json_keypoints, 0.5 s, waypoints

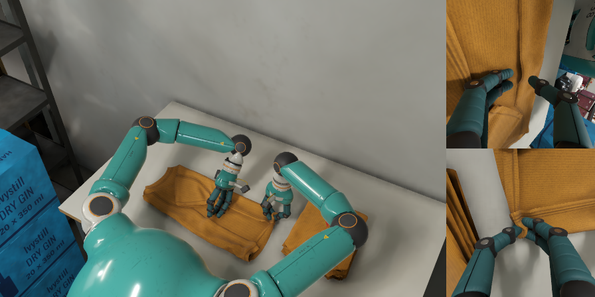R 513 -56 28, -9 9 -99, -1 100 9, 0, tips 0 -5 145, 12 10 147, -12 12 145. L 409 109 34, -65 0 -76, -76 0 65, 24, tips 0 21 146, 12 -20 147, -12 -20 146. Camera -362 -589 1327, 55 46 -70, 60 -80 -5
{"right": {"points": [523.9, -66.2, 146.9, 513.4, -65.9, 26.9, 513.2, -46.0, 28.7], "thumb": [0.0, -5.5, 144.7], "index": [11.5, 9.6, 147.2], "middle": [-11.5, 12.4, 145.3]}, "left": {"points": [487.7, 109.3, 124.8, 392.6, 109.4, 48.2, 426.3, 109.6, 19.3], "thumb": [0.0, 21.4, 145.5], "index": [11.5, -19.9, 146.7], "middle": [-11.5, -20.3, 146.4]}}

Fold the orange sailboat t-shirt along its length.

{"right": {"points": [523.8, -66.1, 146.9, 513.3, -65.9, 26.9, 513.1, -46.0, 28.7], "thumb": [0.0, 21.9, 126.9], "index": [11.5, -16.0, 133.6], "middle": [-11.5, -8.0, 135.6]}, "left": {"points": [469.5, 109.2, 121.4, 373.5, 109.3, 46.0, 406.8, 109.4, 16.7], "thumb": [0.0, 21.6, 145.7], "index": [11.5, -19.8, 146.8], "middle": [-11.5, -20.1, 146.4]}}
